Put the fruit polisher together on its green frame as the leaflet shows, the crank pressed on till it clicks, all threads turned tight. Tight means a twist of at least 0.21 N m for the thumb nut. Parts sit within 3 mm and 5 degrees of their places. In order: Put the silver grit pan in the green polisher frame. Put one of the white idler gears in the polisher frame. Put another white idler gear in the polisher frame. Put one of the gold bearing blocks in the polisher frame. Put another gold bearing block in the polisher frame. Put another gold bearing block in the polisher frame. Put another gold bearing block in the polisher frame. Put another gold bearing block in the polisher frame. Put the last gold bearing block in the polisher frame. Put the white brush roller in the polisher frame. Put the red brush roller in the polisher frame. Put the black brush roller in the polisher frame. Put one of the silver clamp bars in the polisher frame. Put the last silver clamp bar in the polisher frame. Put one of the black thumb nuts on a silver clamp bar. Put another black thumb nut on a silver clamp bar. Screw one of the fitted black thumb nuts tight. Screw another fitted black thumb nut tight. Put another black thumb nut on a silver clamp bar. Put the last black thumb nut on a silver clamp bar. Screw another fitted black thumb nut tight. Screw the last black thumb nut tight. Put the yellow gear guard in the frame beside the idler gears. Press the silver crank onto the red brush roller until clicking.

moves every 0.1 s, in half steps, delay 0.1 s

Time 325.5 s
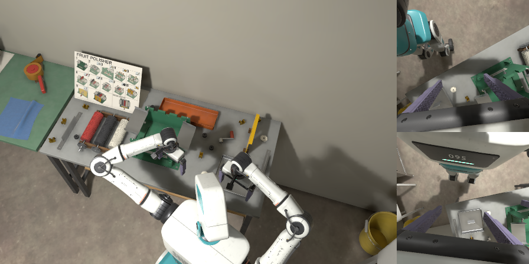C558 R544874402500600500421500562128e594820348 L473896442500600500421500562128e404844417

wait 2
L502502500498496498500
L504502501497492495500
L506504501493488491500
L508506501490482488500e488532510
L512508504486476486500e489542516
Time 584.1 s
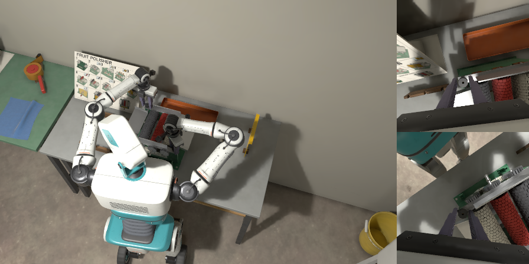C558 R474925479501600500440500580034e545850454 L434925550500600501596501472036e381864497

R500500500500396500500e503516505 L500500500500396500500
R500500500500396500500 L500500500500396500500e501488496
R500500500500396500500 L500500498500396498500
R500500500498398500500 L500500500500394498500
R500500500498398500500e501516506 L500500500500394500500
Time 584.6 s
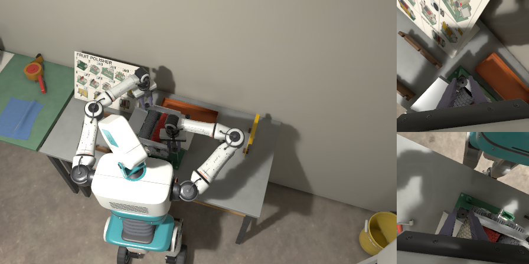C558 R474925479500600500400500495034e546855456 L434925550500600500576500565036e381862497

R500500500500396500500 L500498500500396500500
R500500500500404500500 L500500500500402500500
R500500500500440500500 L500500500500438500500
hold
hold
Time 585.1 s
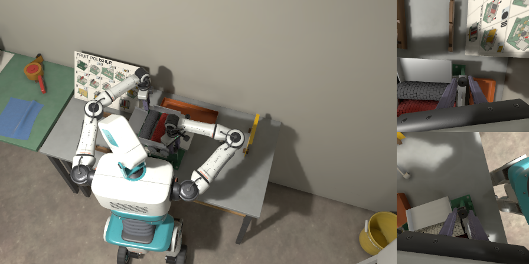C558 R474925479500600500431500428034e546860458 L434925550500600501509499600036e381860497

R500500500500500500466 L500502500500500500464
L500502500
hold
hold
hold
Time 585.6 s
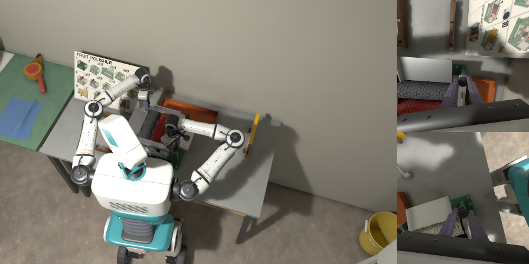C558 R474925479500600500431500428028e546860458 L434925550500600501509499600025e381860497

hold
R500500500500508498500 L500500502500508500500
R500500500500544500500e499486496 L500500502500546500500
R500500500500582500500 L500500502500584500500
R500500500500600500500 L500500502500602500500
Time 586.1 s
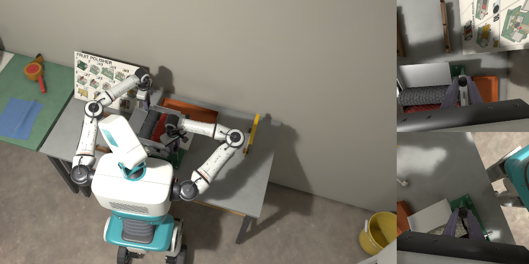C558 R474925479501600500412500453025e546858457 L434925550500600500540500592025e381861497

R500500500500602500500e497480493 L500500502500606500500
R500500500500604500500 L500500502500606500500
R500500500502604500500 L500500502500606502500
R500500500502604498500 L500500502500606502500
R500500500500604498500e495476495 L500498502500606500500
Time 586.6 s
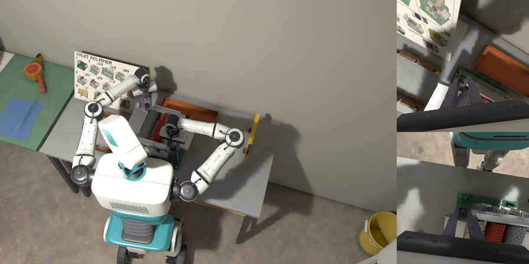C558 R474925479500600500412500547025e545853455 L434925550500600500599500516025e380863497

R500500500500602500500 L500498502500606500500
R500500500500602500500 L500498502500606502500
R500500500500604498500e495476493 L500498502502606502500
R500500500500604498500 L500498502502608500500
R500500500500604498500 L500498502500608500500
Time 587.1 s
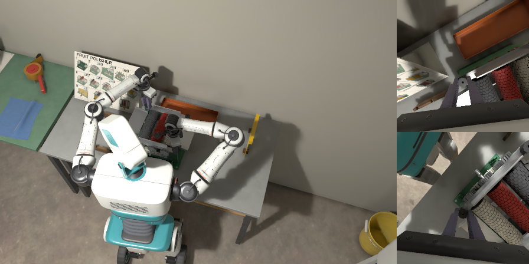C558 R474925479500600500480500598025e544849454 L434925550500600500574500432025e380864497

R500500500500604498500e491474492 L500498502500606500500
R500500500500604498500 L500498502502606500500
R500500500500604498500 L500498502502606500500
R500500500502602500500e489474490 L500498502500606500500
R500500500502602498500 L500498502500606500500
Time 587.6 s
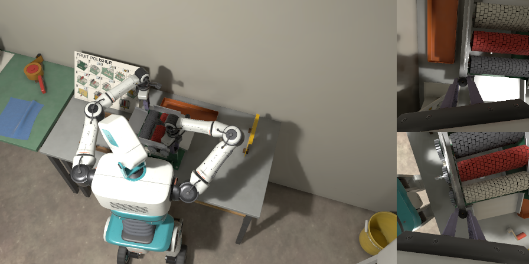C558 R474925479500600500577500564025e542841451 L434925550500600500472500404025e380865498

R500500502500604498500 L500498502502604500500
R500500502502604498500e486470488 L500498502502604500500
R500500502502604498500 L500498502500606500500
R500500502500604498500 L500498502500606500500
R500500500502602498500e480466487 L500498502500606500500
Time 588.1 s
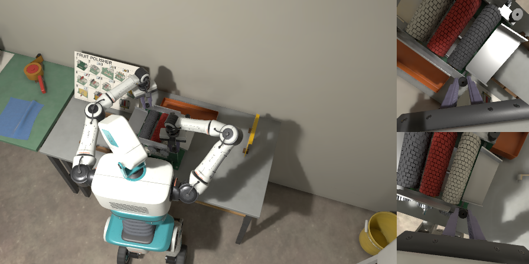C558 R474925479500600499596500471025e538834448 L434925550500600500404500471025e380866498

R500500500502602498500 L500498502500606500500
R500498500500604498500 L500498502500606500500
R500498500500604498500 L500498502500598500500
R500498500500604498500e468464483 L500498502500562500500
R502498500500596498500 L500498502500522500500
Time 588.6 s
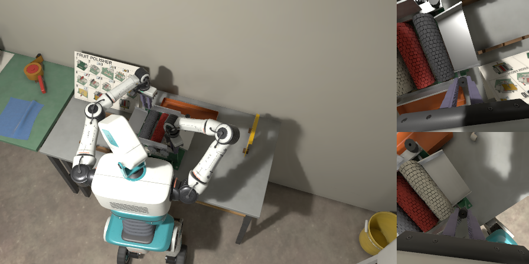C558 R474925479500600500539500408025e534827445 L434925550500600500414500551025e380867498

R502498500500560498500
hold
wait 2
L500500500500500500500
hold
hold
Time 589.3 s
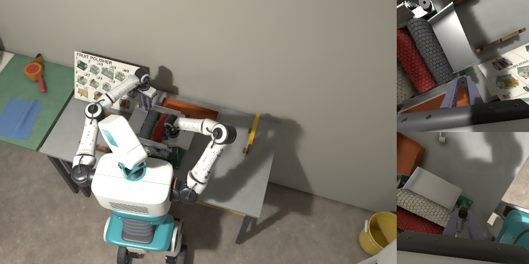C558 R474925479500600500503500400025e530823443 L434925550500600500417500555025e380867498

hold
R502498500500500498510 L500500500500500500510
R502498500500500498509 L500500500500500500509
hold
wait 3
R498500500500484500500 L500500500500482500500
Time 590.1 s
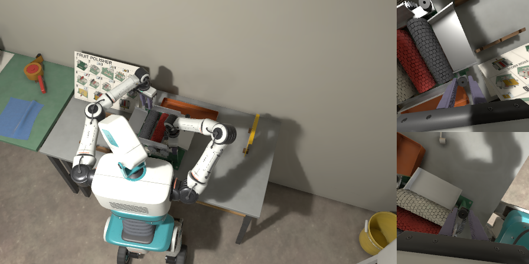C558 R475925479501600500503500400034e530822443 L434925550500600500417500555034e380867498

R500500500498444500500 L500498500500442500500
R500502500498410500500 L502498500500410500500
R500502500500398502500 L502500500500400500500
R500500500500396502500 L500500500500398500500
R500500500500396500500 L500500500500396500500
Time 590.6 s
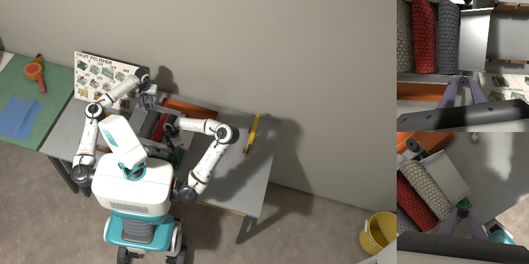C558 R474925479500600500565500424034e536830446 L434925550500600500400500491034e381866498

R500500500500396500500e514526512 L500500500500396500500
R500500500498396500500 L500500500500396500500
R500500500498398500500 L500500500502396500500
R500500500500398500500 L500500500502396500500
R500500500500396500500e511522508 L500500500500396498500
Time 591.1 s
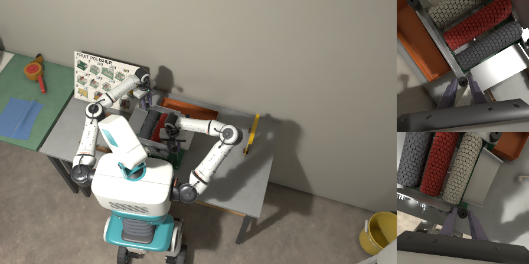C558 R474925479501600500599499511034e541838450 L434925550499600501452500412034e381866498

R500500500500396500500 L500498500500396498500
R500500500500396500500 L498498500500396500500
R500500500500396500500 L500500500500398500500
R500500500498398500500e507520509 L500500500500398500500
R500500500498398500500 L500500500500396500500
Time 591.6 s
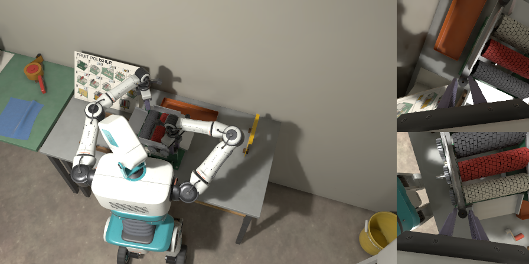C558 R474925479501600500554499584034e543844452 L434925550500600500538500407034e381865498

R500500500498396500500 L500500500500396500500
R500502500500396500500e505520507 L500500500502396500500
R500500500500398500500 L500500500502396500500
R500500498498396500500 L500500500500396498500
R500500500498396500500e503518507 L500500500500396498500
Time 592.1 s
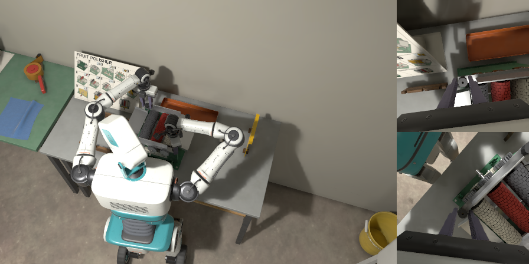C558 R474925479501600500460500592034e544850454 L434925550500600501598501480034e381865498

R500500502500396500500 L500500500500398500500
R500500500500396500500 L500500500500398500500e504490499
R500500500498398500500 L500500500500396500500
R500500500498398500500e501516506 L500500500500396500500
R500500500500396500500 L500500500500396500500
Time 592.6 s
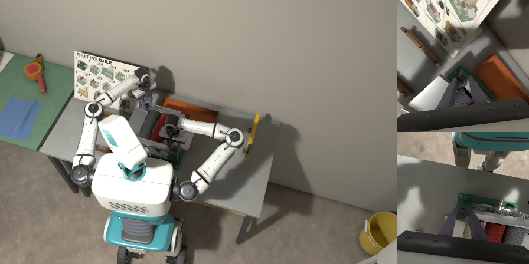C558 R474925479500600500400500508034e546856456 L434925550500600500564500577034e381863497

R500500500500396500500 L500500500500396500500
R500502500500396500500e499514506 L500500500500396500500
R500500500500412500500 L500500500500414500500
R500500500500454500500 L500500500500454500500
L500500500500486500500
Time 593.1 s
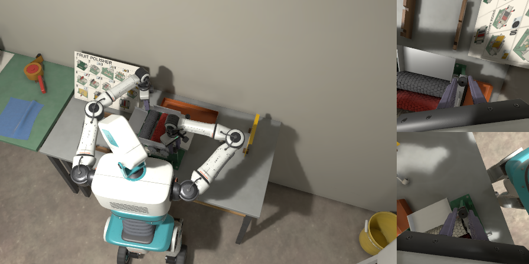C558 R474925479500600500430500428034e546860457 L434925550500600500482500598034e381862497

hold
R500500500500500500466 L500500500500500500466
hold
hold
hold
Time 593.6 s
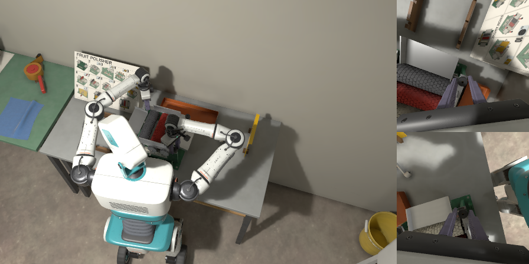C558 R474925479500600500432500427034e546860457 L434925550500600500479500598032e381862497

hold
hold
R500500500500516498500 L500500502500518500500
R500500500500556498500 L500500502500558500500
R500500500500590500500e499482494 L500500502500590500500
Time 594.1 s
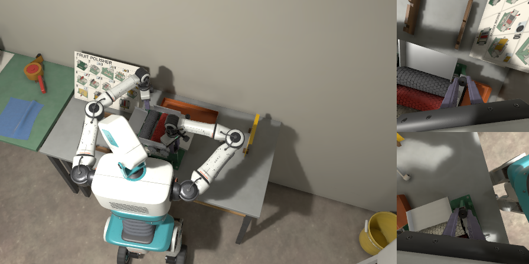C558 R474925479501600500419500441025e546859457 L434925550500600500499500600025e381862497

R500500500500602500500 L500500502500602500500
R500500500500604500500 L500500502500604500500
R500500500502604500500e497480493 L500500502500604500500
R500500500502604498500 L500500502500604500500
R500500500500604498500 L500500502500604500500
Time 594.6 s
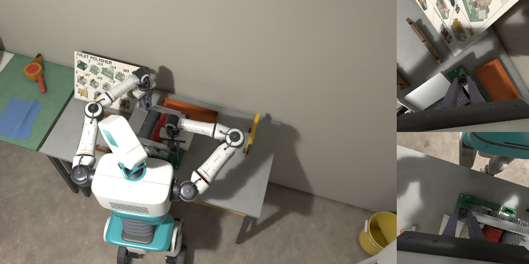C558 R474925479500600500403500525025e546855456 L434925550500600500576500565025e380863497

R500500500500604500500e495478493 L500500502500606500500
R500500500500602498500 L500500502500606500500
R500500500500602498500 L499500504500604502500
R500500500500604498500 L501500504500604502500
R500500500500604498500e493474493 L502500502500604500500
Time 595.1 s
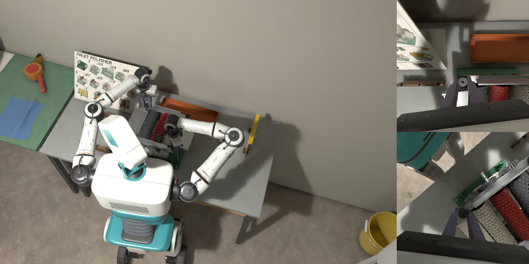C558 R474925479500600500476500597025e545849454 L434925550500600500593500464025e380865498

R500500500500604498500 L502500502500606500500
R500500500500604498500 L502500502500606500500
R500498500500604498500e493474491 L502500502500604500500
R500498500500604498500 L502500502500604500500
R500498500500604498500 L502498502500606500500
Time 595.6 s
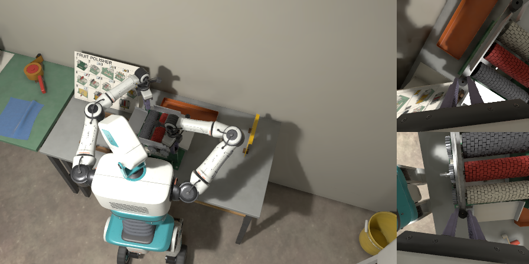C558 R474925479500600500568500574025e543843452 L434925550500600500522500403025e380866498

R500498500502604498500e487470490 L502498502502606500500
R500498500502604498500 L502498502502604500500
R500498500500602498500e484468487 L502498500500604500500
R500498500500602498500 L502498500500604500500
R500498500500604498500 L502498500500606500500
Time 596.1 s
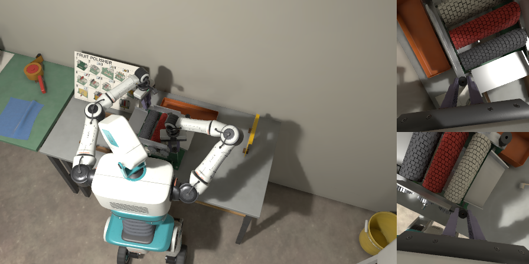C558 R474925479500600500599500485025e539836449 L434925550500600500431500427025e380867498

R500498500500604498500 L502498500500604500500
R500498500500604498500e476464488 L502498500500604500500
R500498500500604498500 L502498500500604500500
R500498500500604498500 L500498500500604500500
R500498500500604498500 L500498500500604500500
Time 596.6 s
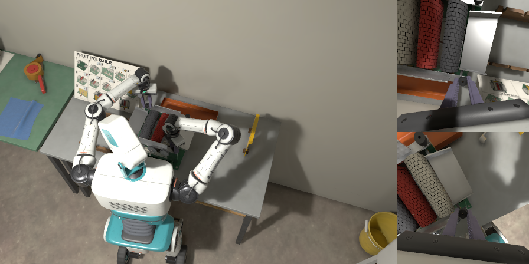C558 R474925479499600500542500409025e534827445 L434925550500600500402500517025e381867498

R500498500500586498500 L500498500500588500500
R500498500500546498500 L500498500500546500500
R500498500500514498500 L500498500500514500500
hold
hold
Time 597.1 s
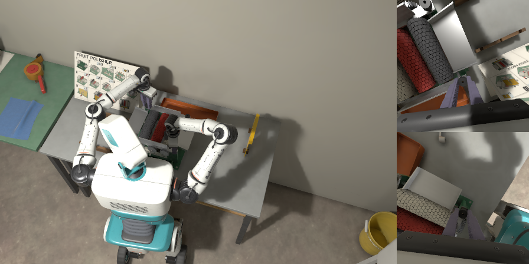C558 R474925479500600500503500400025e531824443 L434925550500600500417500555025e381867498

R500498500500500498510 L500498500500498500510
R500498500500500498509 L500498500500500500509
hold
hold
hold
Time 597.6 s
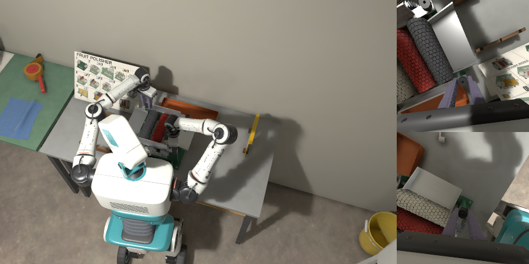C558 R474925479500600500502500400034e531824443 L434925550500600500417500555035e381867498

hold
R502500500498482500500 L500502500500482500500
R502500500498442500500 L500500500500442500500
R500502500500410500500 L500500500500410500500
R500502500500400500500e520528513 L500500500500400500500
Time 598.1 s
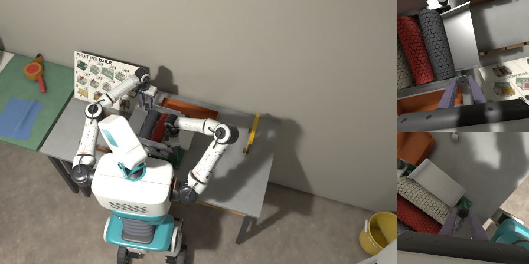C558 R474925479500600500540500408034e534827445 L434925550500600500402500520034e381867498

R500500500500398500500 L500500500500398500500
R500500500500396500500 L500500500500396500500
R500500500500396500500 L500500500500396500500
R500500500500396500500e514526512 L500500500500396500500
R500500500498396500500 L498500500500396500500
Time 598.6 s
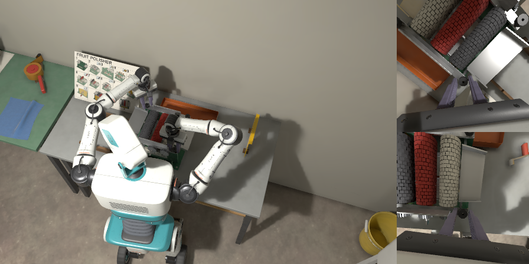C558 R474925479501600500598500482034e539835449 L434925550500600500429500430034e381867498

R500500500498398500500 L498500500500396498500
R500500500500398500500 L500502500500396498500e496490499
R500500500500396500500e511522508 L500500500500398500500
R500500498500396500500 L502498498500398500500
R500500500498398500500 L500500500500396500500
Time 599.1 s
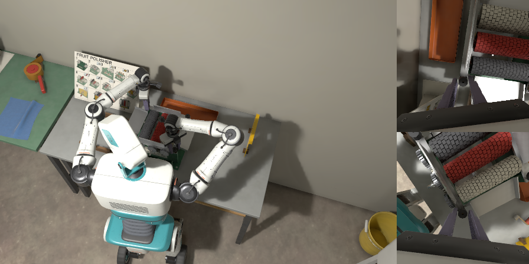C558 R474925479501600500569499572034e542843452 L434925550500600500518500402034e381865498

R500502500498398500500e507522507 L500502500500396500500
R500500502498396500500 L500500500502396500500
R500500500500396500500 L500498500502396500500
R500500500500396502500e507520505 L500498500500396500500
R500500500498396500500 L500500500500396500500
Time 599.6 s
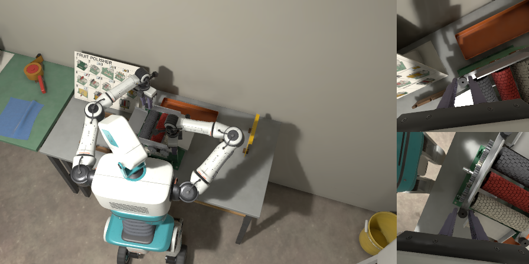C558 R474925479500600500479500598034e544849454 L434925550500600500592500461034e381864497

R500500500498396500500 L500500500500398500500
R498500500500396500500 L500500500500398498500
R500500500500398500500e503516505 L500500500500396498500
R500500500498398500500 L500500500500396500500
R500500500498396500500 L500500500500396500500
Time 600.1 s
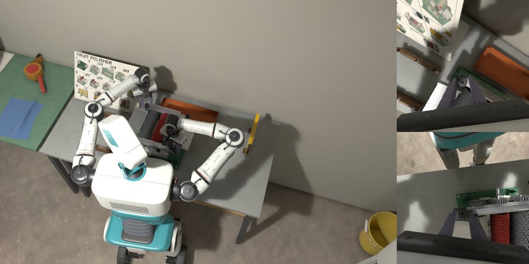C558 R474925479500600500411500546034e545853455 L434925550500600500589500547034e380864497

R500500500500396500500e503514505 L500500500500396500500
R500500500500396500500 L498500500500396500500
R500500500500396500500 L500500500500398500500
R500502500500398500500e501516504 L500502500500398500500
R502500500500414500500 L502500500500412500500
